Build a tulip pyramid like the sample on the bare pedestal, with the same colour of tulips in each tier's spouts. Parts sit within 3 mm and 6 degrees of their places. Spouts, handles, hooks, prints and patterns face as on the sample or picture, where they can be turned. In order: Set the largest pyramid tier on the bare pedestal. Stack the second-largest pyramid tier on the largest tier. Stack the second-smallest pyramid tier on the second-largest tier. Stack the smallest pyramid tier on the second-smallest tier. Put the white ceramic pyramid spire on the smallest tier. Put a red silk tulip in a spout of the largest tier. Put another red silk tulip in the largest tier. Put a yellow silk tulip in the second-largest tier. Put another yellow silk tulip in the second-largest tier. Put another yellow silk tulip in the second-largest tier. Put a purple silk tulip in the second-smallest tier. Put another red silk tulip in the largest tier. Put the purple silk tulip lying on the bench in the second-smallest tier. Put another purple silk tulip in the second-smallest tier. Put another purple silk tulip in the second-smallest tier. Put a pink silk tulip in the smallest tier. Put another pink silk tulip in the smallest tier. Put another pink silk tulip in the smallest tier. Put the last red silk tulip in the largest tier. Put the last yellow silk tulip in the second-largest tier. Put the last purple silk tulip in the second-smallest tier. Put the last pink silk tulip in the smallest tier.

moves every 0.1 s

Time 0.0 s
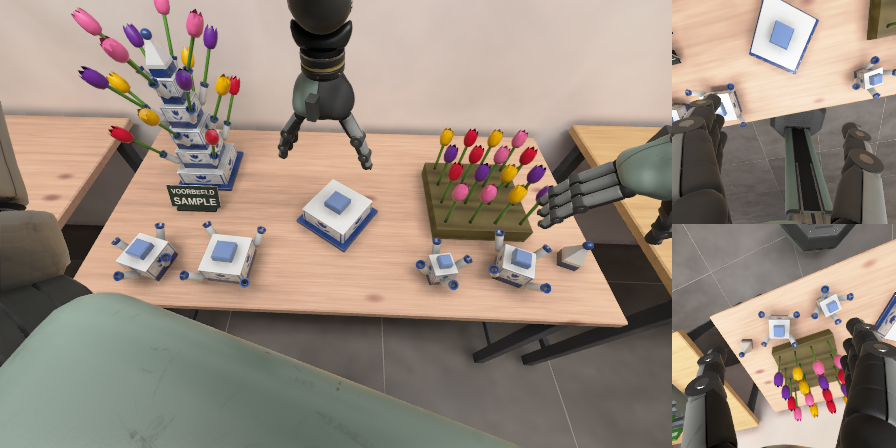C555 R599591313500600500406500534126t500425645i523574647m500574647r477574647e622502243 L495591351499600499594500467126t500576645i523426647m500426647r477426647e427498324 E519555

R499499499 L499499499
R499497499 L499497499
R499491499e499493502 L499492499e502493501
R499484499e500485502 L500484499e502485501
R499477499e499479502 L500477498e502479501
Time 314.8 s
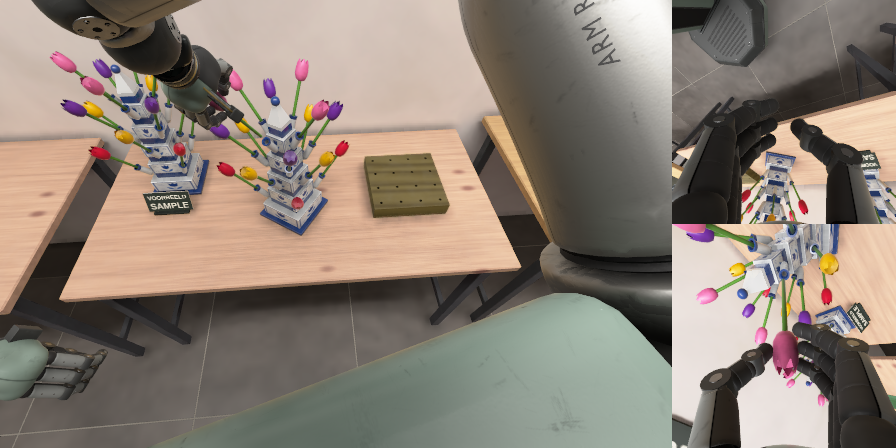C555 R444579376495574567442553438026t500479645i523518646m500522647r477518646e517500316 L390640273521596517412511546014t500516645i523485646m500485647r477485647e359553192 E481555

R503500499
hold
hold
hold
R505504501501499502500
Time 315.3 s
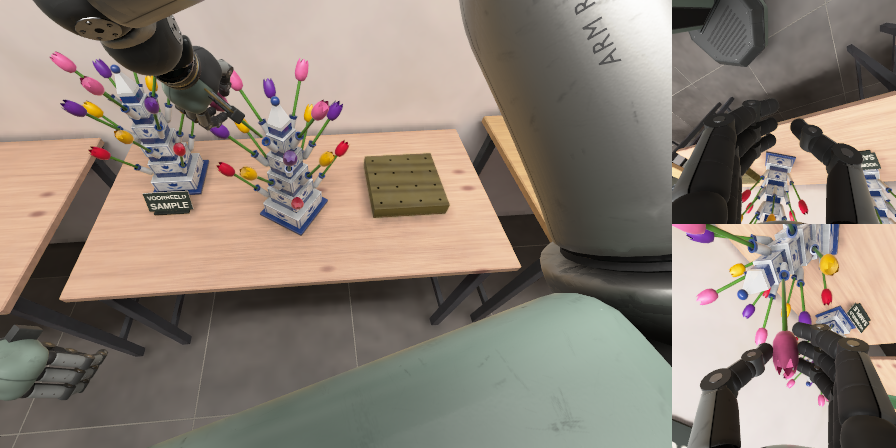C555 R445579376495574567442552438026t500479645i523518646m500522647r477518646e517500316 L390640273521596517412511546014t500516645i523485646m500485647r477485647e359553192 E481555

R508510504501498503500
R508512505501498503500i500499500m500492498r500499500
R507509504
R504507503
R503506502
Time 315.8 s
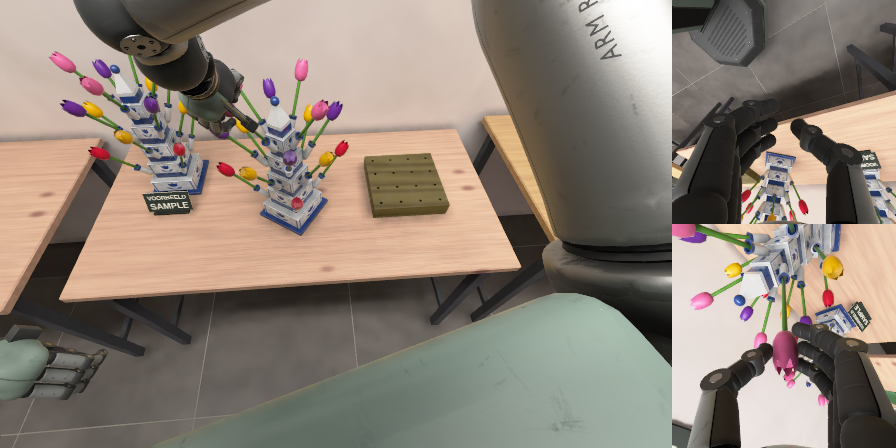C555 R447584378491573568441551437025t500479645i523517646m500522647r477518646e521502320 L390640273521596517412511546014t500516645i523485646m500485647r477485647e359553191 E481555

R503506502
R504506502
hold
hold
hold
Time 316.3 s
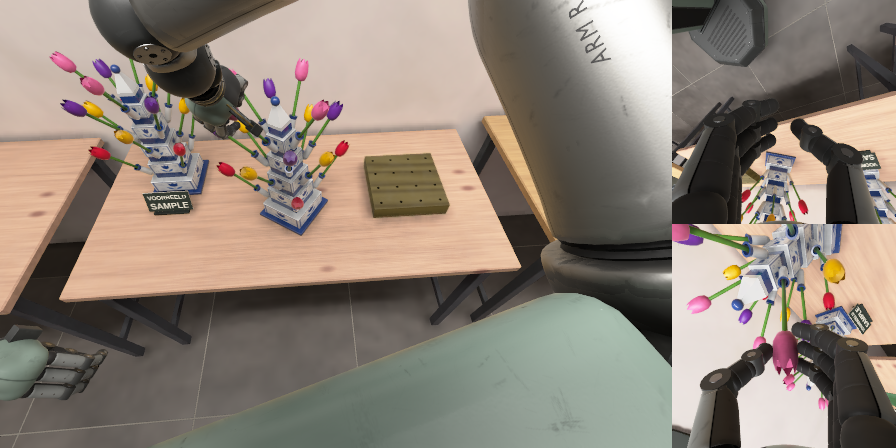C555 R448587379491573568441551437025t500479645i523517646m500522647r477518646e521504321 L390640273521596517412511546014t500516645i523485646m500485647r477485647e359553191 E481555

R501499499
R501500500
R503505502e497502500
R505510505
R505513506
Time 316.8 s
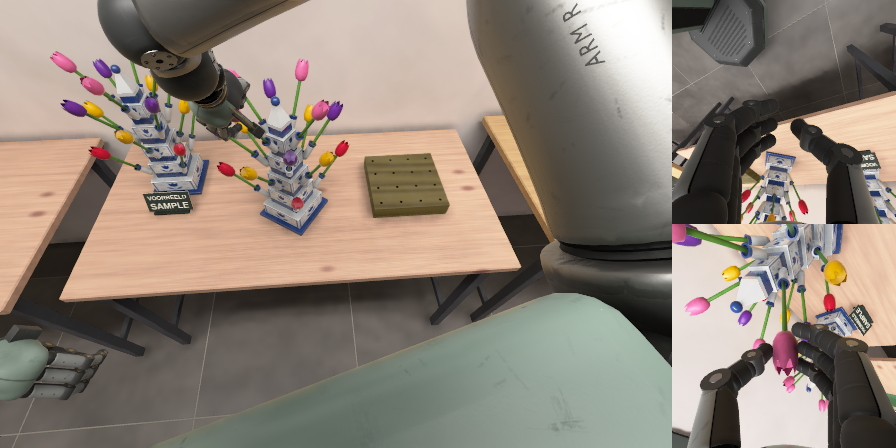C555 R448589381491573568441551437025t500479645i523517646m500522647r477518646e521504322 L390640273521596517412511546014t500516645i523485646m500485647r477485647e359553192 E481555

R505513506501500501500
R505510505
R504507503
R503504501
hold
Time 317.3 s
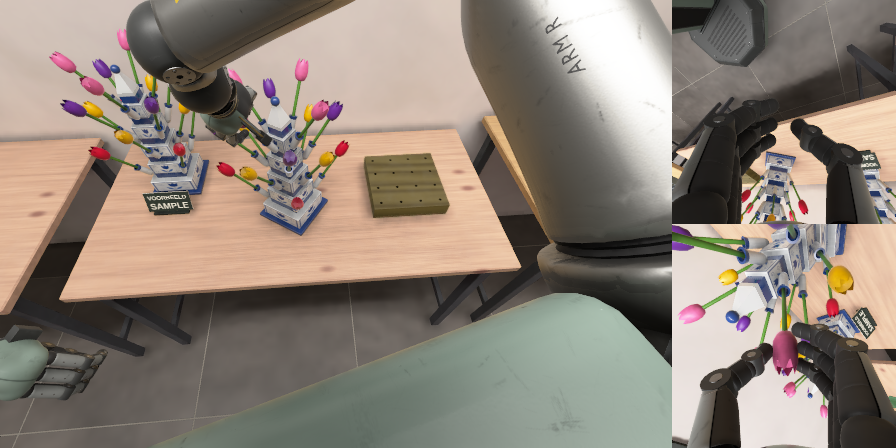C555 R450595383491572569441552438025t500479645i523517646m500522647r477518646e521508324 L390640273521596517412511546014t500516645i523485646m500485647r477485647e359553191 E481555

hold
Rt500503500m500494499
Rt500501500m500498500
Rt500500499m500501500r500501500
Rt500500499i500501500
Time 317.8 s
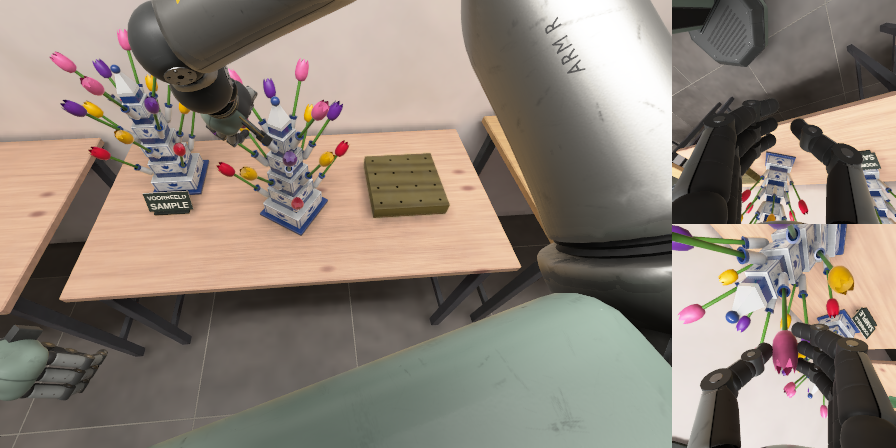C555 R450595383491572569441552438027t500478645i523517646m500523648r477518646e521508324 L390640273521596517412511546014t500516645i523485646m500485647r477485647e359553191 E481555

Rt500499500i500502500m500501500r500502500
Rt500498500r500502500
Rt500496500i500504500m500503499r500504500
Rt500493500i500508500m500506499r500508500
Rt500492500i500510500m500507499r500510500
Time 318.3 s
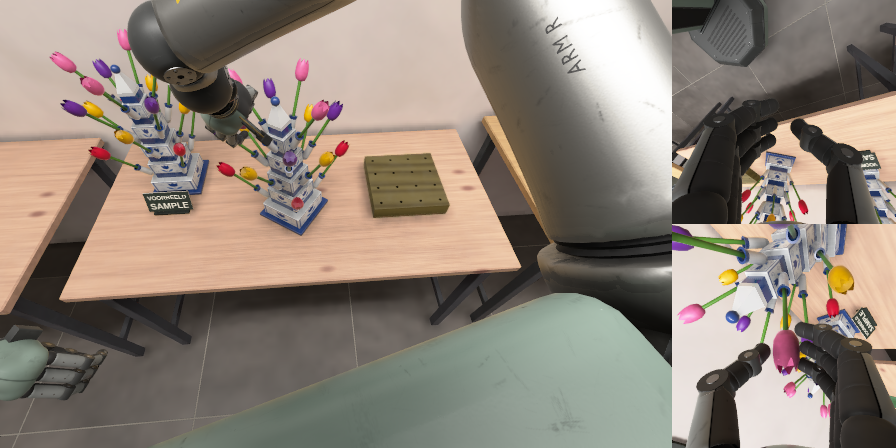C555 R450595383490572569441552438034t500475645i523522646m500526647r477522646e521508324 L390640273521596517412511546014t500516645i523485646m500485647r477485647e359553191 E481555

hold
Rm500502500
hold
Rm500499500
hold
hold
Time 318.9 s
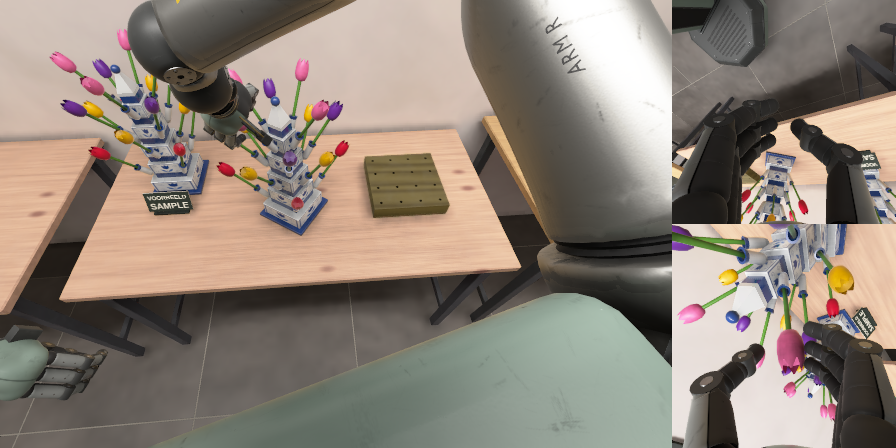C555 R450595383490572569441552438044t500469645i523529646m500530647r477530646e521508324 L390640273521596517412511546014t500516645i523485646m500485647r477485647e359553191 E481555

R499491495
R497482490
R500473484499500500500
R507469480498500499500
R525474480495500499500e523479495
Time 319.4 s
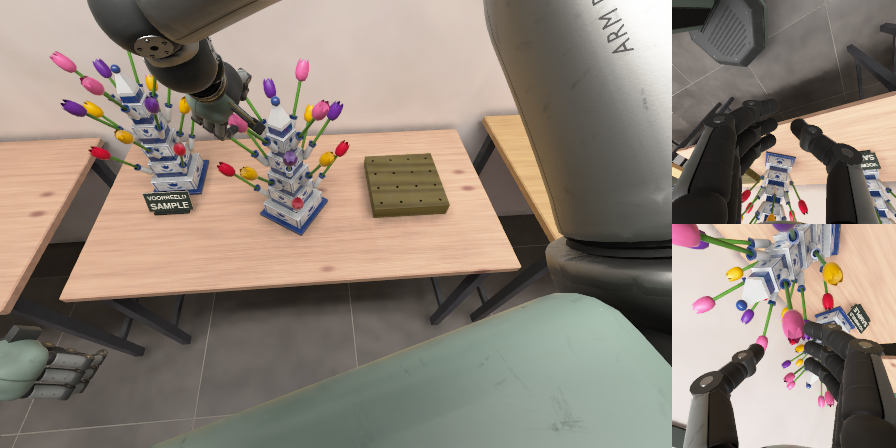C555 R450585377491573568441551437044t500469645i523529646m500530647r477530646e524501321 L390640273521596517412512546014t500516645i523485646m500485647r477485647e359553191 E481555

R543485481492500499500e540481501
R554492483491500499500e549486504
R556495484491500499500e550491504
R554496484491500499500e550494502
R553497484491500498500e550496500
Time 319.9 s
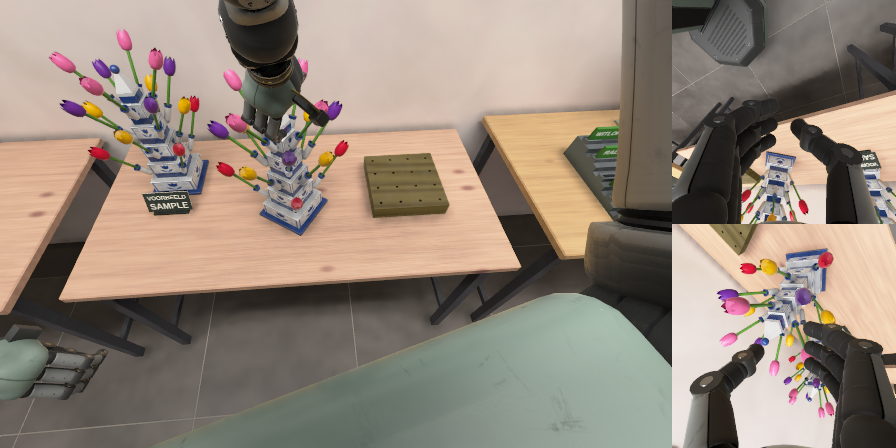C555 R475580367492583556442542430044t500469645i523529646m500530647r477530646e549493321 L390639273521596517412511546014t500516645i523485646m500485647r477485647e358553191 E481555

R551498485491500498500e548499499
R548498486491500498500e545501497
R538499489493500499500
R526499493496501499500
R514499496498501499500
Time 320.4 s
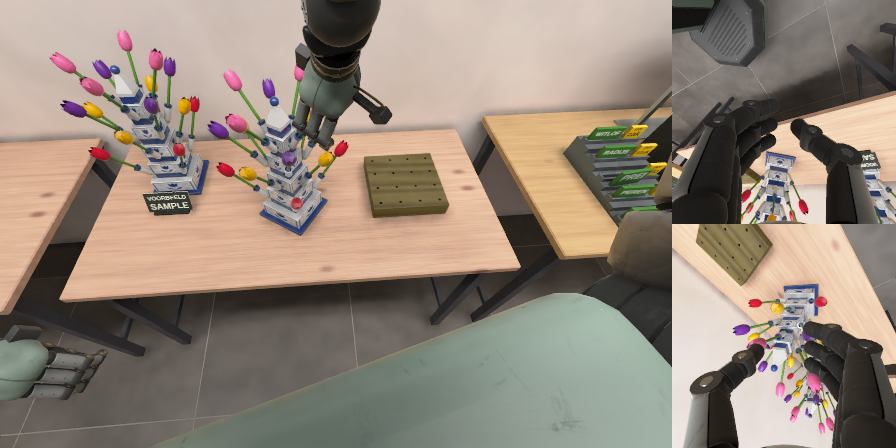C555 R497580361494589544443533425044t500469645i523529646m500530647r477530646e571494319 L390640273521596517412511546014t500516645i523485646m500485647r477485647e358553192 E481555

hold
hold
hold
hold
hold
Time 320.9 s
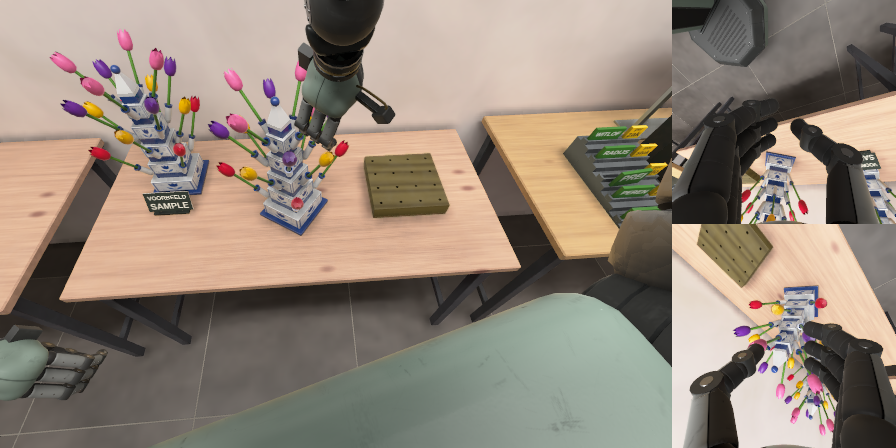C555 R498580361494590544443533425044t500469645i523529646m500530647r477530646e572494319 L390640273521596517412512546014t500516645i523485646m500485647r477485647e359553192 E481555

hold
hold
hold
hold
hold
hold
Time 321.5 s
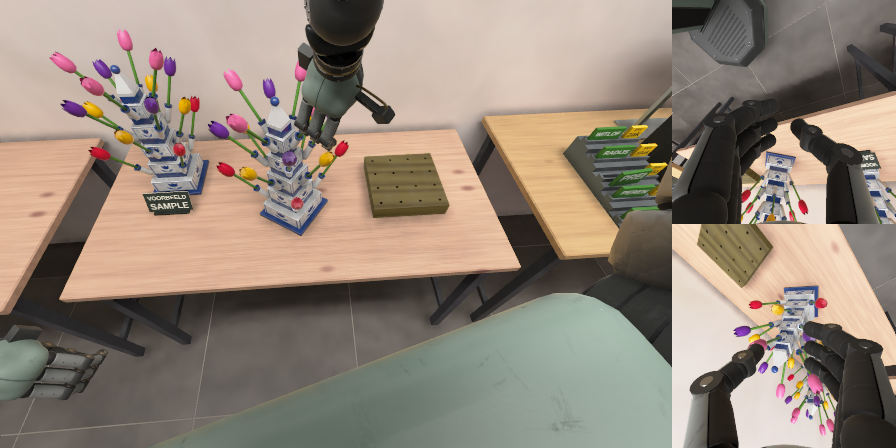C555 R498580361494590544443533425044t500469645i523529646m500530647r477530646e572494319 L390640273521596517412511546014t500516645i523485646m500485647r477485647e359553192 E481555

hold
hold
hold
hold
hold
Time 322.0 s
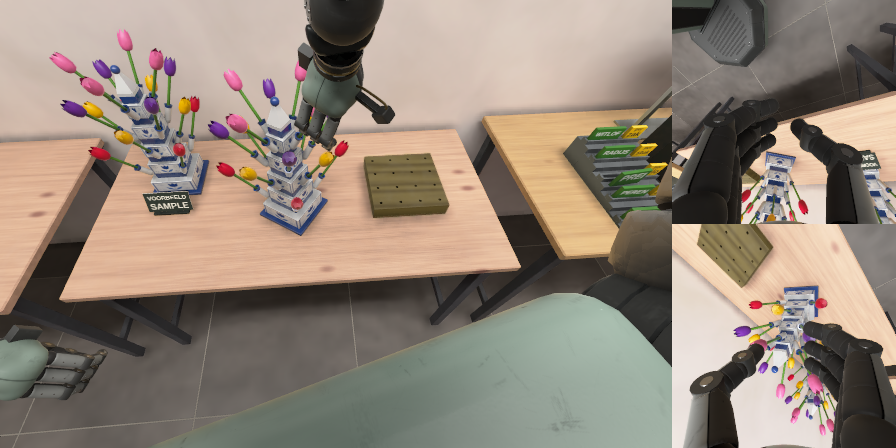C555 R498580361494590544443533425044t500469645i523529646m500530647r477530646e572494319 L390640273521596517412511546014t500516645i523485646m500485647r477485647e358553191 E481555

done
